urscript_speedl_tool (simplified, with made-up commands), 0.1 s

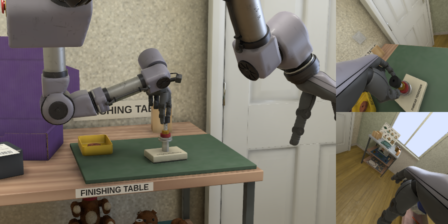R 299 253 997, 0 100 0, 96 0 28, 96, tips 15 -12 123, 26 105 124, 5 106 125, -16 106 122, -40 102 103. L -12 372 1715, 1 100 1, -18 2 -98, 21, tips 15 -21 125, 23 -71 126, 5 -44 74, -11 -40 66, -27 -38 59. Base. Camera 524, 0 20 98, 100 0 0

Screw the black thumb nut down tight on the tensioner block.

right: speedl(in_tool([0.000, 0.000, 0.000, 0.00, 0.00, 0.00]), a=5)
right: rq_move(0)
right: set_thumb([0.000, 0.000, 0.000])
right: set_index([0.000, 0.000, 0.000])
right: set_middle([0.000, 0.000, 0.000])
right: set_ring([0.000, 0.000, 0.000])
right: set_little([0.000, 0.000, 0.000])
left: speedl(in_tool([-0.002, 0.006, 0.003, 0.02, -0.07, -1.90]), a=5)
left: rq_move(198)
left: set_thumb([0.000, 0.000, 0.000])
left: set_index([0.000, 0.000, 0.000])
left: set_middle([0.000, 0.000, 0.000])
left: set_ring([0.000, 0.000, 0.000])
left: set_little([0.000, 0.000, 0.000])
set_base([0.000, 0.000, 0.00])
